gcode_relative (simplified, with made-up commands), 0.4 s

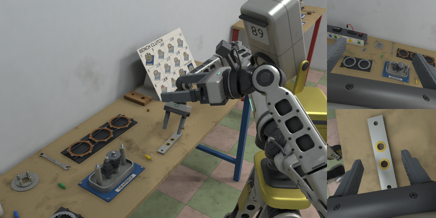R 385 -265 70, 23 44 -87, 89 -46 0, 63. L 344 260 571, 90 -31 -29, -36 -93 -11, 110. Base. Camera 319 958 956, 7 -84 -54, -100 -8 -1

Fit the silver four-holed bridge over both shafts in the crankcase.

T1 G91 G1 X-1.6 Y-2.5 Z-1.4
